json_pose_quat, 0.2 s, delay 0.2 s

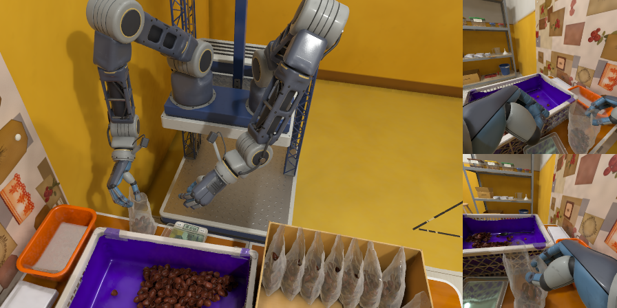R 644 -184 156, 35 60 -72, 87 -50 0, 11, tips 13 25 105, 17 48 106, 4 50 105, -10 49 102. L 663 -25 244, -9 -74 -67, -99 12 0, 0, tips 18 -37 68, 15 -40 104, 5 -37 62, -8 -34 56. Camera 1220 199 964, -71 -13 -69, -21 98 2
{"right": {"position": [0.644, -0.184, 0.156], "rotation": [0.189, -0.803, -0.463, -0.325], "gripper": 0.011, "thumb": [0.013, 0.025, 0.105], "index": [0.017, 0.048, 0.106], "middle": [0.004, 0.050, 0.105], "ring": [-0.010, 0.049, 0.102]}, "left": {"position": [0.663, -0.025, 0.244], "rotation": [0.305, 0.605, -0.684, 0.270], "gripper": 0.000, "thumb": [0.018, -0.037, 0.068], "index": [0.015, -0.040, 0.104], "middle": [0.005, -0.037, 0.062], "ring": [-0.008, -0.034, 0.056]}}

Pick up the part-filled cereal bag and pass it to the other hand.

{"right": {"gripper": 0.000, "thumb": [0.013, 0.033, 0.105], "index": [0.018, 0.038, 0.104], "middle": [0.004, 0.042, 0.106], "ring": [-0.010, 0.041, 0.102]}, "left": {"position": [0.663, -0.026, 0.244], "index": [0.015, -0.039, 0.105], "middle": [0.005, -0.036, 0.063]}}
